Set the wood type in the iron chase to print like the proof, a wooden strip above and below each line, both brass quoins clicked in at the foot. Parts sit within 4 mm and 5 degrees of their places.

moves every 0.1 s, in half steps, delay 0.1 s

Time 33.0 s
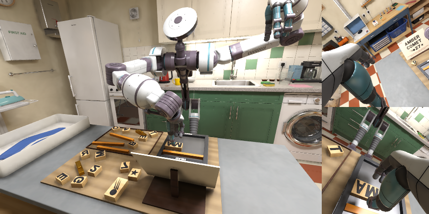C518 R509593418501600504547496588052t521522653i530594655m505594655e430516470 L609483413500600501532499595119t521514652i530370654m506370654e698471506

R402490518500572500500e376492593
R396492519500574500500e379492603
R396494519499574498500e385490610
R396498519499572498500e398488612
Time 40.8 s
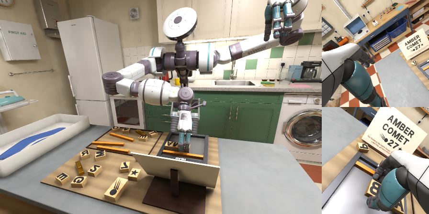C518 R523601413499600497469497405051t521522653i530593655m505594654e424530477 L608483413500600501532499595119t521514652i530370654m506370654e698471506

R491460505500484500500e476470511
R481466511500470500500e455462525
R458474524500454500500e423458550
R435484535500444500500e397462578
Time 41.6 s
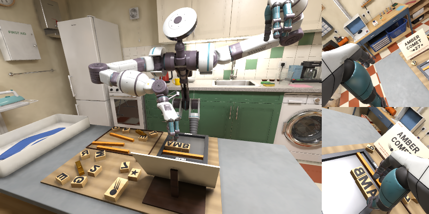C518 R501591425500600497533497406052t521522653i530594655m506595654e392513504 L608483413500600501532499595119t521514652i530370654m506370654e698471506

R403500552502442499500e426448613
R409500546503446496500e445438595
R419502539503450498500e464434571
R427504534502456499500e473450559
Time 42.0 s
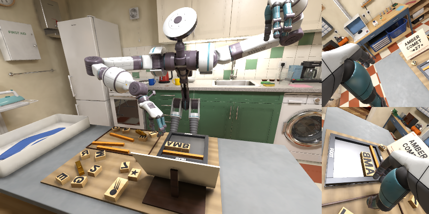C518 R484591435501600497563497423052t521522653i530594655m506595654e381505520 L608483413500600501532499595119t521514652i530370654m506370654e698471506

R434506533502460499500
R440508529502458499500e481516547
R447508525502454499500e484554541
R454514521502452499500e489562529
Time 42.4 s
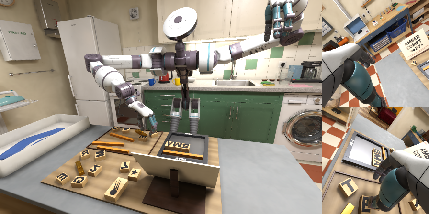C518 R470592442502600498586497449052t521522653i530594655m506595654e375503534 L609483413500600501532499595119t521514652i530370654m506370654e698471506

R466522517502458499500
R481524511502468499500
R491518505503482501500
hold
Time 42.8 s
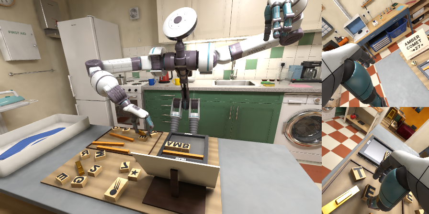C518 R465596444503600499595497470052t521522653i530594655m506594654e375510536 L608483413500600501532499595119t521514652i530370654m506370654e698471506

R500502500
hold
hold
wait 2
R498500501
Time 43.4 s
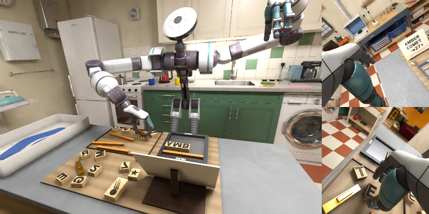C518 R465597444503600500596497471052t521522653i530594655m506595654e375511535 L608483413501600501532499595119t521514652i530370654m506370654e698471506

hold
hold
hold
R501512497
R501522497t500502500i500498500m500499500
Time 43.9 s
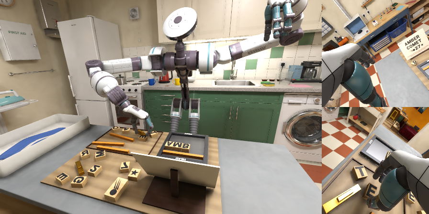C518 R465597444503600500596497471052t521522653i530594655m506595654e375511535 L608483413500600501532499595119t521514652i530370654m506370654e698471506

R502530499t500505500i500495500m500495500
R501530502t500505500
R501524502t500505500i500495500m500495500
R500514500t500504500i500495500m500495500e501500497
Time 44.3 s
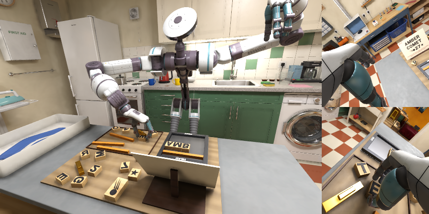C518 R465603444503600500596497471043t521526653i530590655m506590654e375514534 L608483413501600501532499595119t521514652i530370654m506370654e698471506

Rt500502500i500498500m500499500
R500504500t501509498i500495499m500498499
Rt501516497i500491498m500496499
R500502500t501517496i500490497m500495498
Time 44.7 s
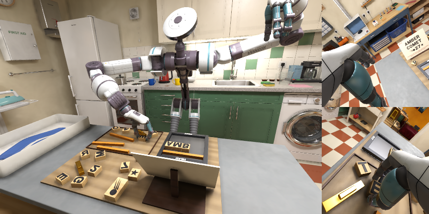C518 R465604444503600500596497471040t521528653i530588654m506589654e376513534 L608483413500600501532499595119t521514652i530370654m506370654e698471506

R500500500t501518496i500488497m500494498
R500494500i500488498
R500484500
R500466500m500494499
R502454499499498498500
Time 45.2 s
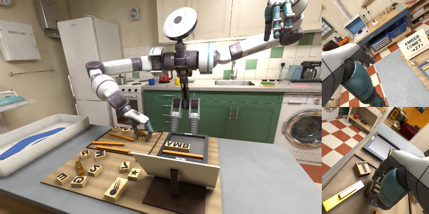C518 R465602444502600500596498471040t521528653i530588655m506589654e375513534 L608483413500600501532499595119t521514652i530370654m506370654e698471506

R509458495499488498500
R517472490500474500500e513492465
R538484478501460502500e526498432
R559488467501452502500e541504406
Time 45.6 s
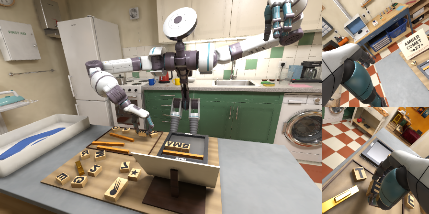C518 R468594443503600499599497483040t521528653i530588655m506589654e378511529 L608483413501600501532499595119t521514652i530370654m506370654e698471506

R579492458500448500500e559512384
R593492453500446500500e571510377
R597494452501446502500e584512375
R597494452501448502500e591512380
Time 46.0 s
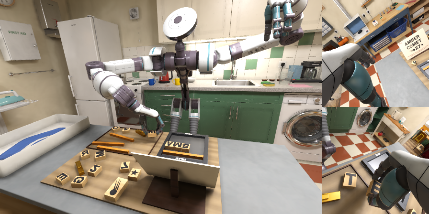C518 R484592434503600500598497521040t521528653i530588655m506589654e391513504 L608483413501600501532499595119t521514652i530370654m506370654e698470506

R597498452500448500500e600510384
R596500451500448500500e608510391
R596500451500448500500e619510397
R596502451501448502500e627510403
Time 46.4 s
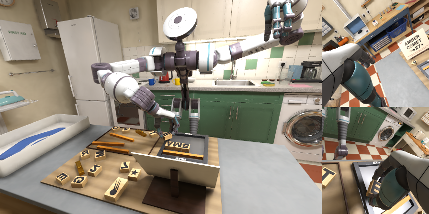C518 R502592426503600502585497552040t521528653i530588655m506589654e407515487 L608483413501600501532499595119t521514652i530370654m506370654e698470506

R595504453499446503500e634508411
R590506456498446501500e634506425
R575506462498448501500e626504438
R557510470498450501500e613504452
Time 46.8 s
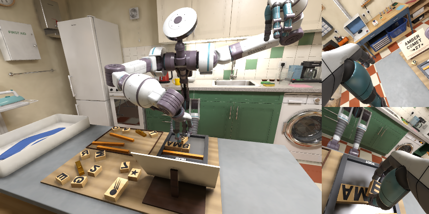C518 R521592416502600503559496581040t521528653i530588655m506589654e435518468 L608483412501600501532499595119t521514652i530370654m506370654e698470506

R536516482498458501500e584504469
R519516489498472501500
R504514495499486503500t503517496
hold
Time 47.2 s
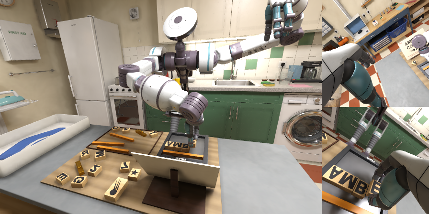C518 R530595411501600504533496594040t521528653i530588655m506589654e453519461 L609483413501600501532499595119t521514652i530370654m506370654e698471506

hold
hold
R503502498
R508506498
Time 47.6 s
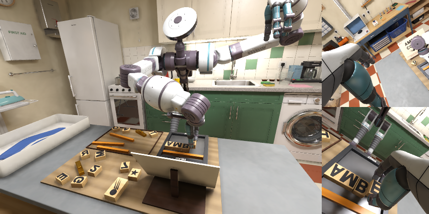C518 R530596411500600504531497595040t522528653i530588655m506588654e454519460 L608483413501600501532499595119t521514652i530370654m506370654e698471506

R506518499
R500528500
R494530501
R492524502502500499500t501513498i500491498m500495499
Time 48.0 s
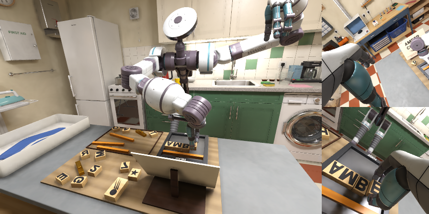C518 R531599411500600504531497595040t522528653i530588655m506588654e456521460 L609483413500600501532499595119t521514652i530370654m506370654e698471506

R494514501t500504499i500497499m500498499
R498508501t500499500i500501500m500501500
hold
Ri500501500m500501500
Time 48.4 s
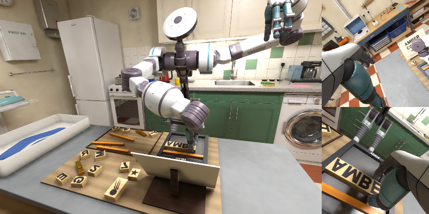C518 R530603411500600504531496595043t522526653i530589655m506589654e456524461 L608483413500600501532499595119t521514652i530370654m506370654e698471506

Rt501500500i500501500m500501500
Rt500498500i500503500m500503500
Rt500495500i500505500m500504500
Ri500504500
Rt500498500i500502500m500502500
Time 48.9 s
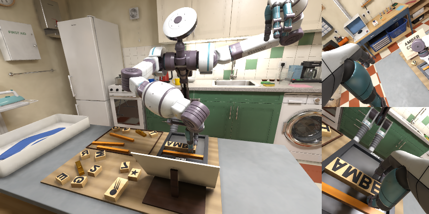C518 R530603411500600504531496595048t522524653i530593655m506592655e456524461 L608483413500600501532499595119t521514652i530370654m506370654e698471506

R500496500
R498488501e497486499
R500476500
R500464500
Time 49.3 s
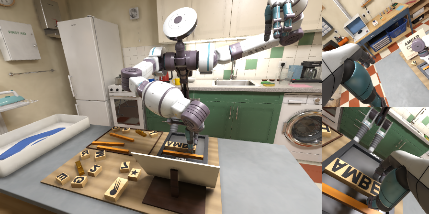C518 R530602411500600504531496595052t522522653i530594655m506594655e455523461 L608483413500600501532499595119t521514652i530370654m506370654e698471506

R494464501500508500500
R483468498500520500500
R461480499500532500500e437486519
R436486500500542500500e414488530
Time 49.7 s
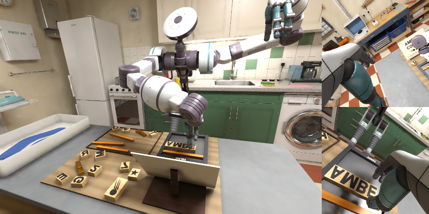C518 R529595411500600504537496593052t522522653i530594655m506594655e451519462 L609483413500600501532499595119t521514652i530370654m506370654e698471506

R410490500500548500500e394492544
R394490500499548498500e386494555
R388492501499548498500e386494562
R387492499499548498500t500499500e393494567
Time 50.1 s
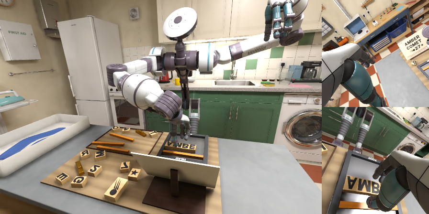C518 R509592411501600503567497574052t522522653i530594655m506594655e425517473 L608483413500600501532499595119t521514652i530370654m506370654e698471506

R389494498500548500500e401496569
R389494498500548500500e408494573
R388498501502548499500e415494573
R387496499500548500500e420492577
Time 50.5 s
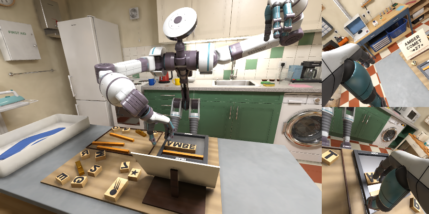C518 R486591411502600502589497546053t522521653i530594655m506594655e406515488 L608483413500600501532499595119t521514652i530370654m506370654e698471506

R387498499500548500500e427494578
R390500500500548500500e433494577
R389498498500548500500e439492575
R390502500500548500500e445494574
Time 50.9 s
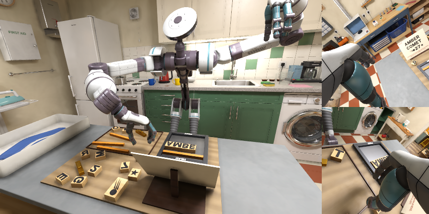C518 R463590411503600501599497513053t522521653i530594655m506594655e392514504 L608483413500600501532499595119t521514652i530370654m506370654e698471506

R390500500498548501500e450494574
R390502500498548501500e454494574
R388504501498548501500e460494568
R387504499498548501500e465492563
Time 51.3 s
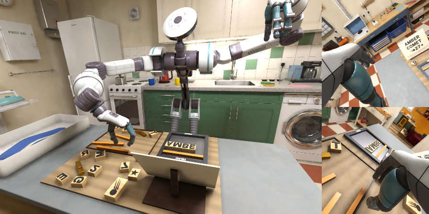C518 R443591411503600500598497482053t522521653i530594655m506594655e384513515 L608483413500600501532499595119t521514652i530370654m506370654e698471506

R389504498498548501500e470492561
R392508499500548500500e474496556
R391506497500548500500e478494551
R393512501500548500500e481496547
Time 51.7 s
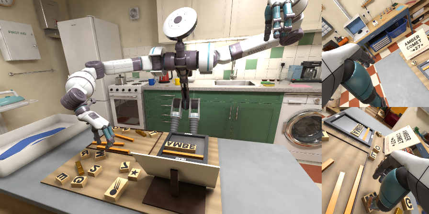C518 R417592410503600499584497446053t522521653i530594655m506594655e377511530 L608483413500600501532499595119t521514652i530370654m506370654e698471506

R407508497498548501500e483492544
R428510499499546503500e487488537
R453516499499540503500e490490524
R472520500499530503500
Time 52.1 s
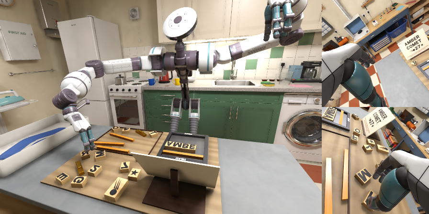C518 R400593410502600499564497423053t522521653i530594655m506594655e375510536 L608483413500600501532499595119t521514652i530370654m506370654e698471506

R488516500498516501500
R496506500498506501500
hold
hold
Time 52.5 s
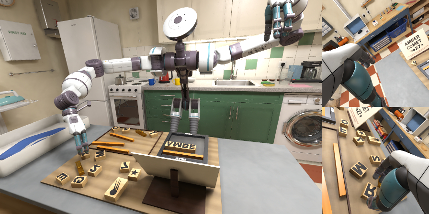C518 R396596410502600498552497415053t522521653i530594655m506594655e374509539 L608483413500600501532499595119t521514652i530370654m506370654e698471506

hold
hold
R503512501
R504524500t500502500i500498500m500498500
R503532501t500505500i500495500m500495500
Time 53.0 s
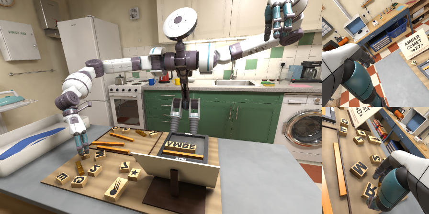C518 R396599410501600498552497415052t522521653i530594655m506594655e374511539 L608483413500600501532499595119t521514652i530370654m506370654e698471506

R502528499i500495500m500495500
R500522500t500504500i500494500m500495500
R500512500499500498500t500504500i500495500m500496500
R500504500t500502500i500498500m500499500
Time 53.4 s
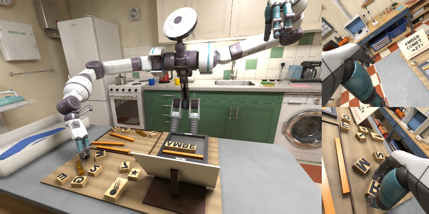C518 R396603410502600498552497415043t522525653i530589655m506589655e374513538 L608483413501600501532499595119t521514652i530370654m506370654e698471506

Rt500509499i500495499m500498499
Rt501515497i500491497m500496498
Rt501517496i500490497m500495498
R500500500t501518496i500488497m500493498
R500492500
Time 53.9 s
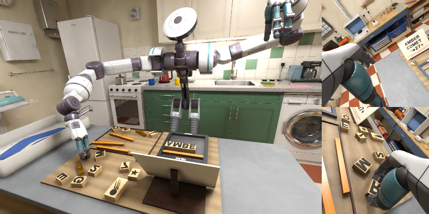C518 R397603410502600497552497415040t522527653i530587654m506588654e374513538 L608483413500600501532499595119t521514652i530370654m506370654e698471506

R500482500
R500466500i499488498e498478501
R502456499
R508462498500490500500
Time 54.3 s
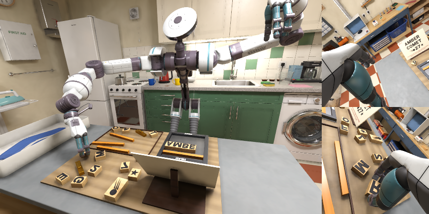C518 R397597410502600497552496415040t521527653i530587655m506587654e374510539 L608483413501600501532499595119t521514652i530370654m506370654e698471506

R517480502501480502500
R537490500500470500500
R558490497500464500500
R579494497502462499500e513504463
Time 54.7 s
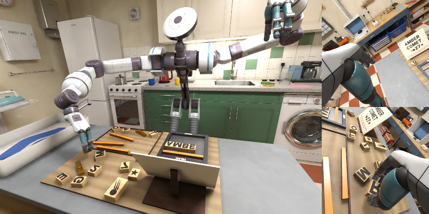C518 R402594410502600497565497424040t521527653i530587655m506587654e374510538 L608483413501600501532499595119t521514652i530370654m506370654e698471506

R590492497502462499500e515500462
R593492498500460500500e517502456
R594496500500460500500e518506455
R593496498500462500500e521506452
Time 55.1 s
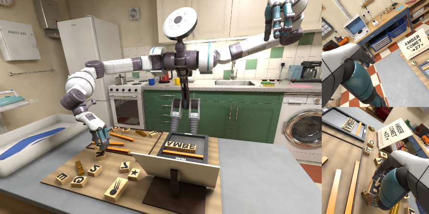C518 R420593410502600498584497446040t521527653i530587655m506587654e377511530 L609483413501600501532499595119t521514652i530370654m506370654e698471506

R592494496502462499500e524506450
R593496498502460499500e529506445
R595498497500460500500e530506444
R595496497500462500500e534506442
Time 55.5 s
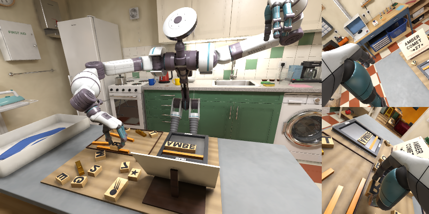C518 R440592410503600499596497471040t521527653i530587655m506587654e382512519 L608483413501600501532499595119t521514652i530370654m506370654e698471506

R594498500502462499500e537508440
R593496498502462499500e541504438
R594500500500460500500e544506436
R593500498500460500500e549506436
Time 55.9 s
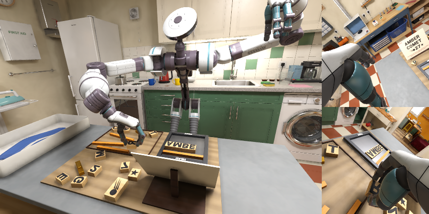C518 R459591410503600500600497499040t521527653i530587655m506587654e390514507 L608483413501600501532499595119t521514652i530370654m506370654e698471506

R592498496500462500500e552506437
R593500498501462502500e556508436
R594500500501462502500e561508436
R595500497502460499500e568504434
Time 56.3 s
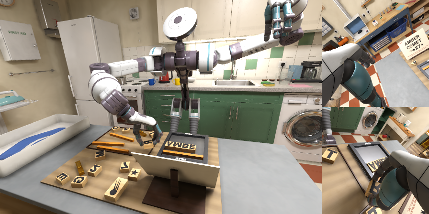C518 R479591409502600501596498527040t521527653i530587655m506587654e400515494 L608483413501600501532499595119t521514652i530370654m506370654e698471506

R595502497502460499500e572506437
R596502499500462500500e575506437
R594502500500462500500e577504441
R593502498500462500500e582504442
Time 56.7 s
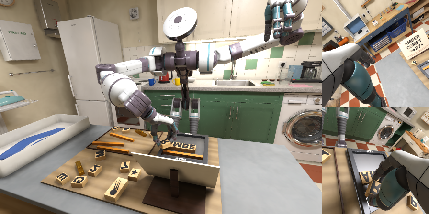C518 R501592409502600502583497556040t521527653i530587655m506587654e419516478 L608483413501600501532499595119t521514652i530370654m506370654e698471506

R593502498500462500500e587506447
R593502498500460500500e594506447
R594504500501460502500e599506451
R594506500501462502500e603506454
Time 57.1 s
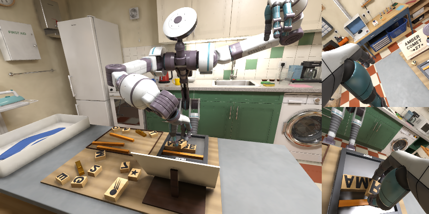C518 R518592408502600503566497575040t521527653i530587655m506587654e433517469 L608483413501600501532499595119t521514652i530370654m506370654e698470506

R589504498498462501500e603502458
R572506498498460501500e593502469
R557506500500462500500e583502476
R537510500500470500500
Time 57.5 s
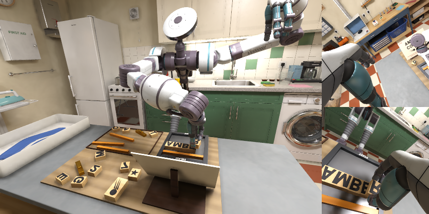C518 R535593408500600503543497590040t521527653i530587655m506587654e453518461 L609483413501600501532499595119t521514652i530370654m506370654e698471506

R521510500500480500500
R507508501498490501500
hold
hold
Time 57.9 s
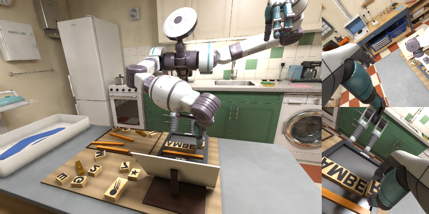C518 R538595408500600503531497595040t521527653i530587655m506587654e463519458 L608483413501600501532499595119t521514652i530370654m506370654e698471506

hold
R500504500503498501500
R502510499e512520500
R503514501503498501500e510528501
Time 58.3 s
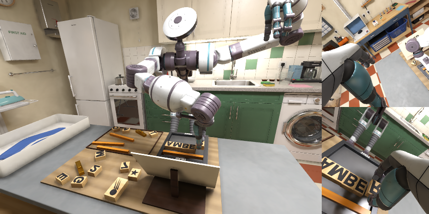C518 R539596408499600504530496595040t521527653i530587655m506587654e464521458 L608483413501600501532499595119t521514652i530370654m506370654e698471506

R500516500501500502500e504526503
R496510500
R492506502
R495504503
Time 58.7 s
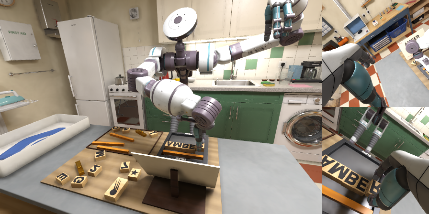C518 R538598408499600505530496595040t521527653i530587655m506587654e464524459 L608483413500600501532499595119t521514652i530370654m506370654e698471506

R498510501
R500518500
R500524500t502513497i500491498m500496499
R500518500t501504500i500497500m500499500
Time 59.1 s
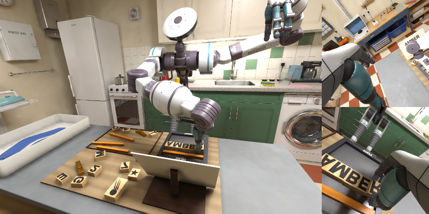C518 R538601408499600505530496595040t521527653i530587655m506587654e464526459 L609483413500600501532499595119t521514652i530370654m506370654e698471506

R500508500t499500500i500501500m500501500
R500502500t500499500
Ri500501500m500501500
Ri500501500m500501500
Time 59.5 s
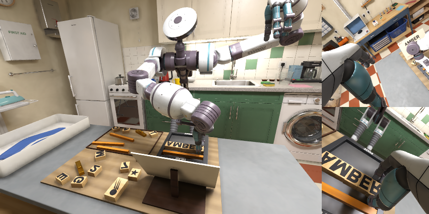C518 R538602408499600504530496595043t521525653i530589655m506589654e465527459 L608483413500600501532499595119t521514652i530370654m506370654e698471506

Rt500498500i500503500m500503500
Rt500496500i500505500m500504500
Rm500504500
Rt500498500
R500498500
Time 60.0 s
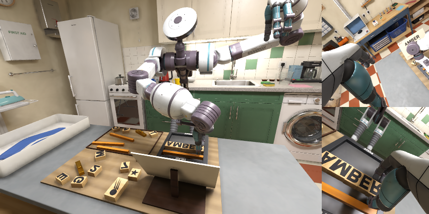C518 R538602408499600504530496595051t521522653i530593655m506593654e465527459 L608483413500600501532499595119t521514652i530370654m506370654e698471506

R500492500
R500480500
R499468498
R496464500t501504500i500496500m500497500e490478499
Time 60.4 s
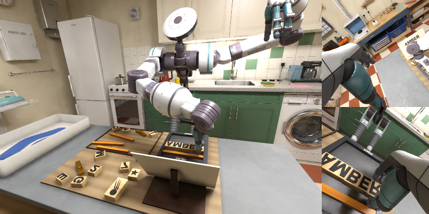C518 R538601408499600504530496595052t521521653i530594655m505594654e464526459 L608483413500600501532499595119t521514652i530370654m506370654e698471506

R489468504500502500500t501507500i500492500m500494500e482478501
R475476512t500510500i500490500m500491500e463484507
R452484520502504499500t500511500i500494500m500490500e438492516
R429488528502506499500t500508500i500494500m500495500e417494524
